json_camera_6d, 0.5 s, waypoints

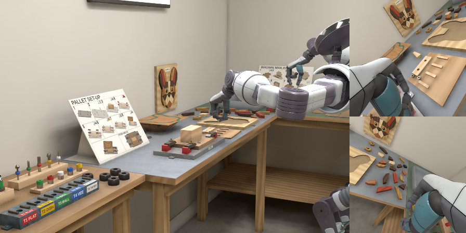R 741 -211 2938, 1 98 18, -75 -11 65, 14, tips 22 34 153, 23 82 155, 8 55 93. L 222 21 2376, -2 98 21, 66 18 -73, 0, tips 24 -44 133, 28 -72 136, 9 -55 79. Base. Camera 555, -1 -98 -18
{"right": {"position": [0.741, -0.211, 2.938], "rotation": [-0.664, 0.138, -0.735, -0.748, -0.110, 0.655], "gripper": 0.014, "thumb": [0.022, 0.034, 0.153], "index": [0.023, 0.082, 0.155], "middle": [0.008, 0.055, 0.093]}, "left": {"position": [0.222, 0.021, 2.376], "rotation": [0.755, -0.123, 0.644, 0.655, 0.177, -0.734], "gripper": 0.000, "thumb": [0.024, -0.044, 0.133], "index": [0.028, -0.072, 0.136], "middle": [0.009, -0.055, 0.079]}, "base": [0.000, 0.000, 0.000]}

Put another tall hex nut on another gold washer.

{"right": {"position": [0.742, -0.211, 2.937], "rotation": [-0.664, 0.140, -0.735, -0.748, -0.110, 0.655], "gripper": 0.014, "thumb": [0.021, 0.034, 0.153], "index": [0.023, 0.082, 0.154], "middle": [0.008, 0.055, 0.092]}, "left": {"position": [0.172, 0.050, 2.307], "rotation": [0.446, -0.161, 0.880, 0.894, 0.120, -0.431], "gripper": 0.000, "thumb": [0.025, -0.049, 0.131], "index": [0.028, -0.066, 0.133], "middle": [0.009, -0.055, 0.079]}, "base": [0.000, 0.000, 0.000]}
